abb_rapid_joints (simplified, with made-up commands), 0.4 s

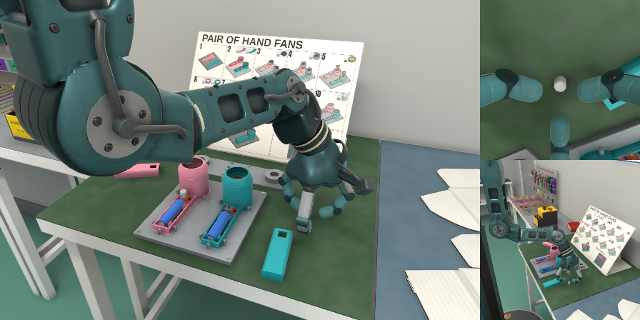R joints -4 -9 93 -30 -56 -128, 378 -23 29, 0 0 -100, -81 59 0, 35, tips 0 -26 137, 22 13 136, -22 13 136. Torso joints 808. Base. Camera -22 -267 422, 59 62 -51, 72 -69 0
MoveAbsJ [-4.4,-8.7,93.3,-30.4,-55.9,-128.4], v10, fine, tool0;
g_MoveTo 34.7;
Set_thumb [0.0,-25.9,136.5];
Set_index [22.1,12.7,136.1];
Set_middle [-22.1,12.8,136.3];
Set_torso [807.8];
Set_base [0.0,0.0,0.0];

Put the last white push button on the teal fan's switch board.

MoveAbsJ [-4.3,-8.3,91.8,-30.8,-54.9,-127.8], v20, fine, tool0;
g_MoveTo 30.3;
Set_thumb [0.0,-21.9,136.5];
Set_index [19.1,10.7,136.2];
Set_middle [-19.1,10.8,136.3];
Set_base [0.1,0.0,0.0];
